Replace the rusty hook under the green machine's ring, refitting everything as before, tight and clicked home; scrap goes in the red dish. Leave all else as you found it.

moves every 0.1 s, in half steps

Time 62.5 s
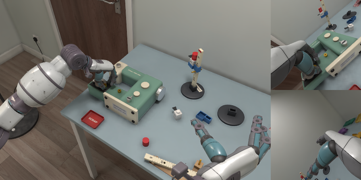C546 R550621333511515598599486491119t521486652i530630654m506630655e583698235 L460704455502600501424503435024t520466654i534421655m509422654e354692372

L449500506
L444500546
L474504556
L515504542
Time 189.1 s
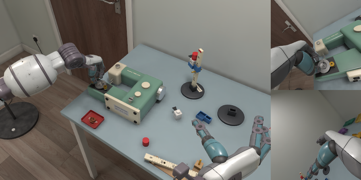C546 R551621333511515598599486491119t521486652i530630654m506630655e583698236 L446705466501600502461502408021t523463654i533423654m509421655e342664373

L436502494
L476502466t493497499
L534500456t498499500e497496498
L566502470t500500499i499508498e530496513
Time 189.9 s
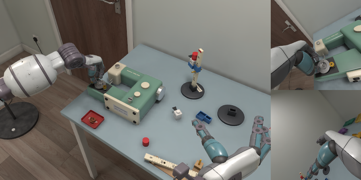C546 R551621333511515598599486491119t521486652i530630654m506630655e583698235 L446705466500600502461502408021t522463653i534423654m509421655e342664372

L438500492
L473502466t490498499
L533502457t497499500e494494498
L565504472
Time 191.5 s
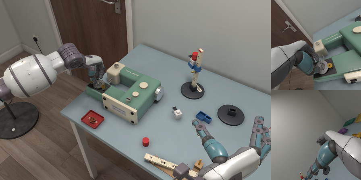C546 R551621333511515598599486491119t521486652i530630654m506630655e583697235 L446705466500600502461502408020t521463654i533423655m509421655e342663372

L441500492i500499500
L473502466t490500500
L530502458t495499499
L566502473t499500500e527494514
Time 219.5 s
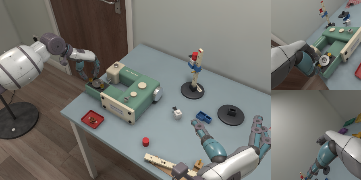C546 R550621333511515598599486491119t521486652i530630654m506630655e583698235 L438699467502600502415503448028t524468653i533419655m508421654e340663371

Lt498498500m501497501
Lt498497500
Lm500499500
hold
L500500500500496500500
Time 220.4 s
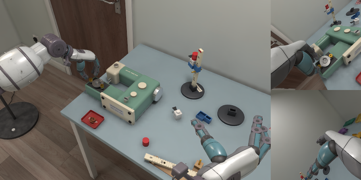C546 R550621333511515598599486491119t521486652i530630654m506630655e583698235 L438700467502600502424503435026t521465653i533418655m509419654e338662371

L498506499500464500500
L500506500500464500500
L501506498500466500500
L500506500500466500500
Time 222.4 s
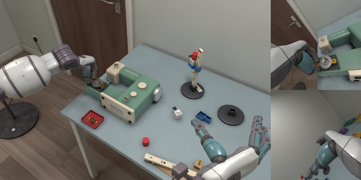C546 R550621333511515598599486491119t521486652i530630654m506630655e583698235 L438706467500600503470503405014t522461654i534427655m509426654e338662371

Lt500501500i500505500m500505500
Li500505500m500505500
Li500501500m500505500
Lm500505500
Lt500492498i499504498m500502498
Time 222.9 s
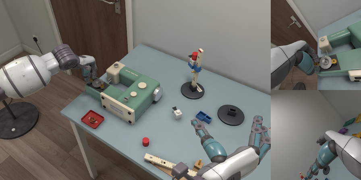C546 R550621333511515598599486491119t521486652i530630654m506630655e583698235 L438706467500600503470503405011t522462654i534430655m509431655e338662371

Lt501482495i498510497m499506496
Lt502474491i497514495m499510494
Lt502480493i498510496m499508496
Lt502481494
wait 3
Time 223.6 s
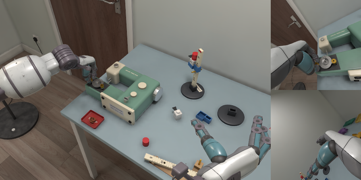C546 R550621333511515598599486491119t521486652i530630654m506630655e583698235 L438706467500600503470503405006t522459653i534432654m509432654e338662371

L499500502500510500500e495496496
L499500502501520498500e491496495
L499498502501530498500t501480493i498510496m499508496
L500500500500536500500t501477492i497512496m499509496
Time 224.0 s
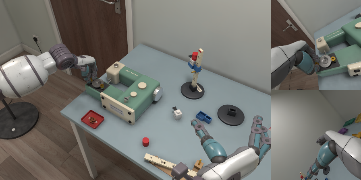C546 R550621333511515598599486491119t521486652i530630654m506630655e583698235 L438706467501600503456503410006t522459653i534432654m508433653e337661370

L500498503500538500500t501474491i497513495m499510495
L500498503500540500500t501473490i497514495
L499500502501540498500
L499500502501540498500i497515494e502502501
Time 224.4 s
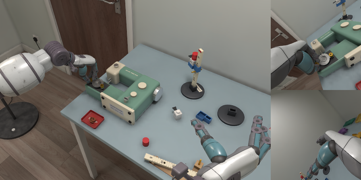C546 R550621333511515598599486491119t521486652i530630654m506630655e583698235 L438706467501600503435503424004t523458653i534432655m508434653e336663370

L500500503498538499500
L502498501498538499500
L503498502500538500500
L503498502500536500500t497475491
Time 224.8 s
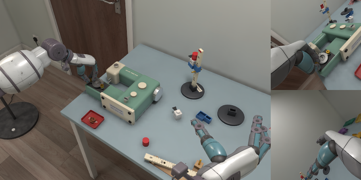C546 R550621333511515598599486491119t521486652i530630654m506630655e583698235 L438706467502600502415503447002t526457653i535432655m508436652e338664370

L502500501500534500500
L502500501500530500500t495475490m500505497
L502500501500526500500
L503500500500522500500e518494509
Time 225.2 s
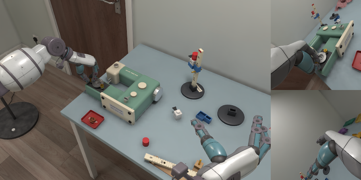C546 R550621333511515598599486491119t521486652i530630654m506630655e583698235 L438706467503600501407503463002t526457653i535432655m508436652e342665372

hold
L503498500500506500500t493476490i495515493
hold
hold
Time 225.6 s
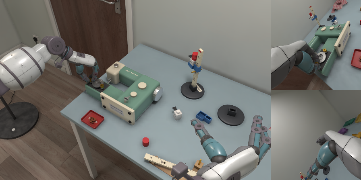C546 R550621333511515598599486491119t521486652i530630654m506630655e583698235 L438706467503600501405503468003t526456653i534430655m508436652e343664373

Lt495482493i497513495m500504498
Lt498494498i500505498m500501499
L504496501t500501500i501500500m500499500
L503494500i500499500
L503494500t499500500m500499500
L501492498t499500500i499499500m500498500
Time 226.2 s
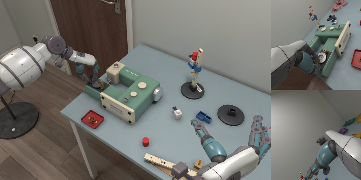C546 R550621333511515598599486491119t521486652i530630654m506630655e583698235 L438705467503600501405503468007t527459653i534429655m508435652e343664373

L501484498t499501499i500497500m500496500
L500476500t498505499i500492500m500489501
L500472500t497508500i500490500m501487502
L500474500t496505501m501489502
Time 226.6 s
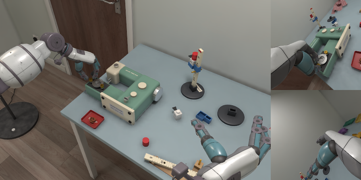C546 R550621333511515598599486491119t521486652i530630654m506630655e583698235 L438701467503600501405503469020t525464652i534422655m508425653e344663373

L500484500
hold
Lt499499500
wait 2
Lt499505501i499493501m500504498
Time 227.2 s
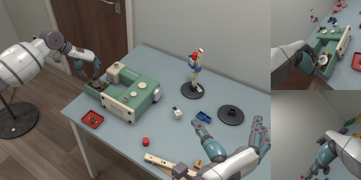C546 R550621333511515598599486491119t521486652i530630654m506630655e583698235 L438699467503600501405503469026t522465653i534418655m509419654e344662373

Lt499520503i496477503m499518483
Lt500533502i495464501m499525462
Lt501536499i493466498m500520448
Lt501530495i493475495
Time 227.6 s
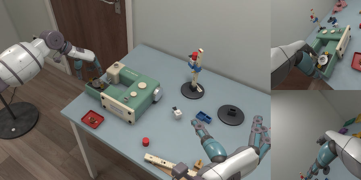C546 R550621333511515598599486491119t521486652i530630654m506630655e583698235 L438699467503600501405503469061t521496656i529383657m507445615e344662373

Li493487496
Lm500500493
Lm500499495
L500498500t499494501i499502500
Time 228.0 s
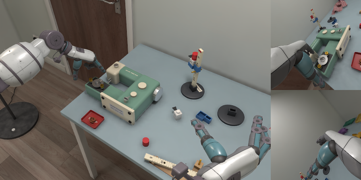C546 R550621333511515598599486491119t521486652i530630654m506630655e583698235 L438699467503600501405503469084t522513652i522370653m508446594e344662373

L505486496t500490502i500505502
L516476489t500488502i500507502
L539480469500504500500t500488500i500509501
L563492448500508500500t500489500i500511501
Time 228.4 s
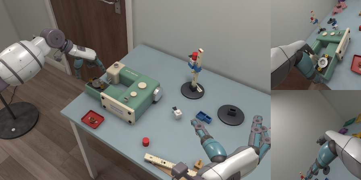C546 R550621333511515598599486491119t521486652i530630654m506630655e583698235 L441695464503600501405503469068t522500654i522379655m508445593e344661373

L580500436500510500500t500490500i500510500e509500502
L586500432500508500500t500491500i500510500e515496507
L585500429500508500500t501491494i500510499e518494509
L585502429497510500500t502490487i500510494e524500508
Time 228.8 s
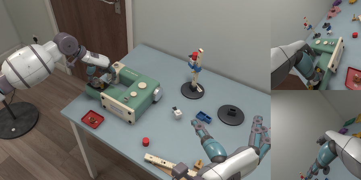C546 R550621333511515598599486491119t521486652i530630654m506630655e583698235 L458696450502600502403503475048t522488652i522392655m508445593e347661374

L586498432498510499500t502491485i501510489e530500510
L587500431498510499500t501494488i502509485e533500510
L580502433500510500500t501494491i503509486e533502510
L575500439500508500500t500492495i502509492e531502509
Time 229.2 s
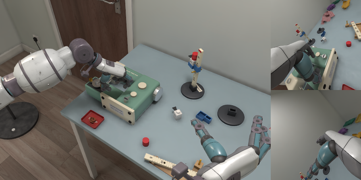C546 R550621333511515598599486491119t521486652i530630654m506630655e583697235 L474695437502600501402503482032t524478637i523405641m508445593e354661377

L552508459498506499500t500495497i501503496e521502506
L530516478t500498499i500503499e515508504
L509512492t500501500i500504500e504506501
L502506497t500501500
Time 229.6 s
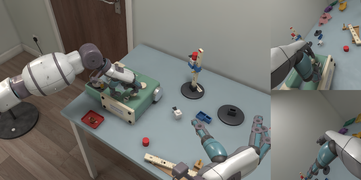C546 R551621333511515598599486491119t521486652i530630654m506630655e583697235 L484697430503600500401503485023t524472633i525412635m508445593e357662378

Lt500496500
Lt500496499i500503499m500500499
L500500500t500499500i500500499m500501500
Lt500500501
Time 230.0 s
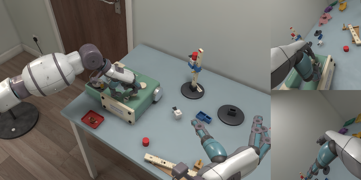C546 R550621333511515598599486491119t521486652i530630654m506630655e583698235 L484698429503600500401503485019t524470634i525415635m508446593e357662378

Lt500498499i500503499m500500499
Lt500499500i500500501m500499500
L500502500t500499500
L500510500m500500501
L498520499i500499500
L498526499
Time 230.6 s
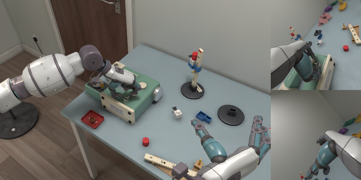C546 R550621333511515598599486491119t521486652i530630654m506630655e583698235 L484700429503600500401503485018t524469633i525415635m508445593e357663377

L498528499502502501500
L498524499
L500520500500500500500
L500512500
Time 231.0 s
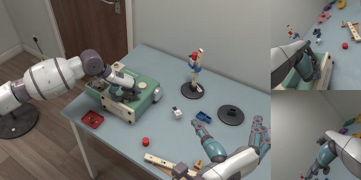C546 R550621333511515598599486491119t521486652i530630654m506630655e583698235 L483705429502600501401502486018t524468633i525415635m508446593e356665377

hold
hold
Lt500498500i500502500
Lt500495500i501505500
hold
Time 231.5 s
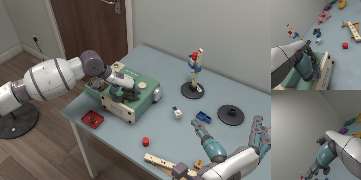C546 R550621333511515598599486491119t521486652i530630654m506630655e583698235 L483705429502600501401503486013t524466633i526418635m508446593e356665377

Li501505500
Li500505500
Lt500499500i500505500
Lt500498500i500505500
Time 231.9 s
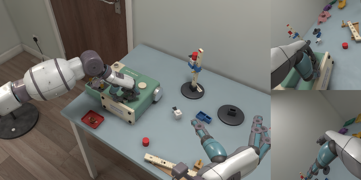C546 R550621333511515598599486491119t521486652i530630654m506630655e583698235 L483705429502600501401503486008t524463634i526424635m508446593e356665377

Lt500497500i501505500
Lt500498498i500503498m500500499
Lt501491496i502509495m500500496
Lt502484492i503514491
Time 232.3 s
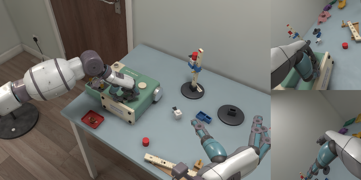C546 R550621333511515598599486491119t521486652i530630654m506630655e583698235 L483705429502600501401503485006t524462633i527426635m508446590e356665377

Lt502483492i503515491m500500496
Lt502482492i503517491m500500496
Lm500500496
Lm500500496
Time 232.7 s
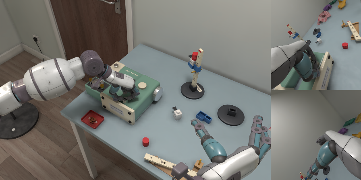C546 R550621333511515598599486491119t521486652i530630654m506630655e583698235 L483705429502600501401503485005t524462633i527426635m508445586e356665377

Lm500500496
hold
Lm501500496
hold
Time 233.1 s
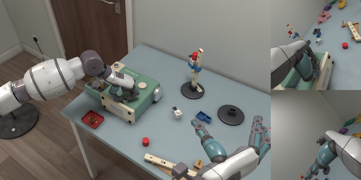C546 R550621333511515598599486491119t521486652i530630654m506630655e583698235 L483705429502600501401503485005t524462633i527426635m509445581e356665377

L500498500
L499488502m500499498
L496474505
L477472523
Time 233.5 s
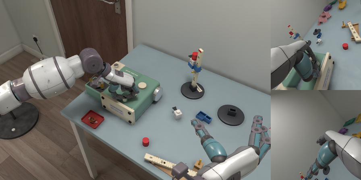C546 R550621333511515598599486491119t521486652i530630654m506630655e583698235 L483703430502600501401502486006t524462633i527426635m509445579e356665377

L454480543e481486495
L435492561
L427498568
L426502569
